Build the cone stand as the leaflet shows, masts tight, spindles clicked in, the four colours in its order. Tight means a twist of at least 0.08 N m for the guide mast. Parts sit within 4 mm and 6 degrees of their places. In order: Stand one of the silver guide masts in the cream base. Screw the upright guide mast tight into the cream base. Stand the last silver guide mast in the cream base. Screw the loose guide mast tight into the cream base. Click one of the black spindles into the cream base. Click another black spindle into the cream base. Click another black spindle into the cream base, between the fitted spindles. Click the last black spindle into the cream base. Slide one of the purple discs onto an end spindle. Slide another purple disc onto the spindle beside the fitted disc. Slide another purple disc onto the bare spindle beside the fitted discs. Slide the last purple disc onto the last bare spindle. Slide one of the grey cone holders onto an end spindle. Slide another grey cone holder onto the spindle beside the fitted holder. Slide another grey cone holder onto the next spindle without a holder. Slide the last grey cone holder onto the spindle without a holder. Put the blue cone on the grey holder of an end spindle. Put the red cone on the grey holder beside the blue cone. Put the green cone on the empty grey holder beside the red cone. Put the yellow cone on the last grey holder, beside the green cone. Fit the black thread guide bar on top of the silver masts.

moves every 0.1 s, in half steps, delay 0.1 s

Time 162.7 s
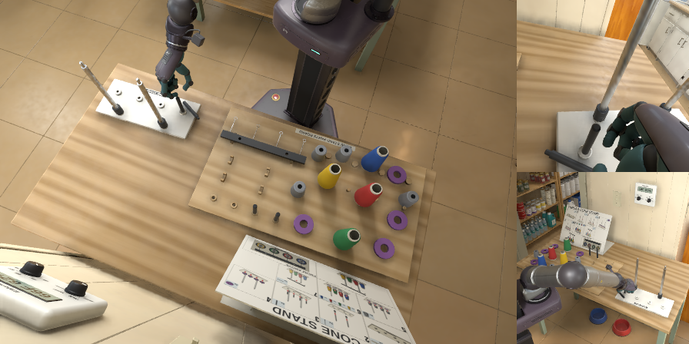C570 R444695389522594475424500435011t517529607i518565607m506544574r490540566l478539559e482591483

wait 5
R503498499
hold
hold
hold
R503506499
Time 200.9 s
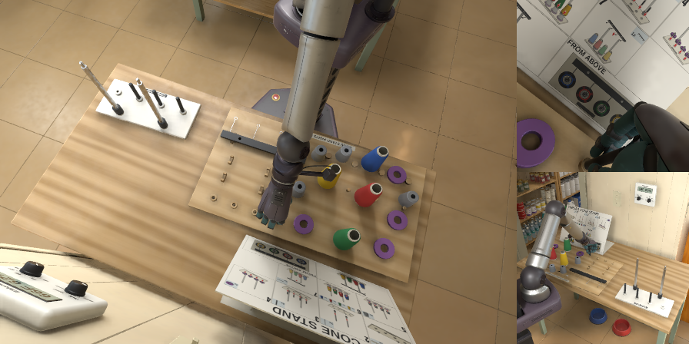C570 R518700293498600494472493404006t515533625i521553626m504554626r487553622l472556609e536581378

Rt501514495i499493497m500498498
Rt502518493i499491496m500496497
Rt502516494
Ri499490496m500493497r500499500l500499500
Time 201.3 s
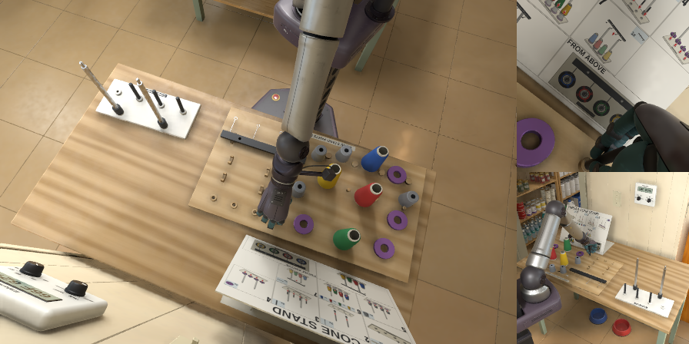C570 R518700293498600494472494404002t515538623i521552625m504556625r487549622l472550609e536581378

R498498504t501513496
Rm501492497
hold
hold
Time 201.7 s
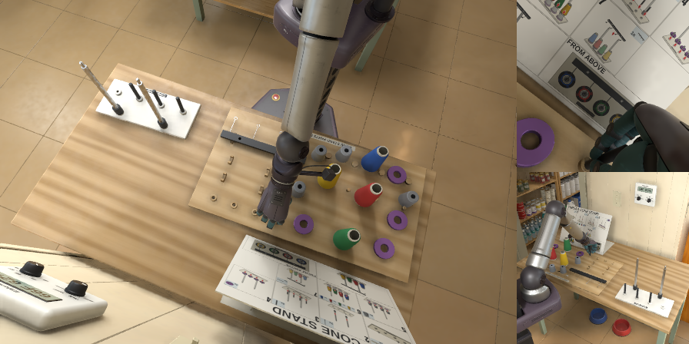C570 R518700293498600494472494404001t515538623i521551625m503556626r487548622l472549609e535581378

R498488504
R498478504
R498460504
R496446507
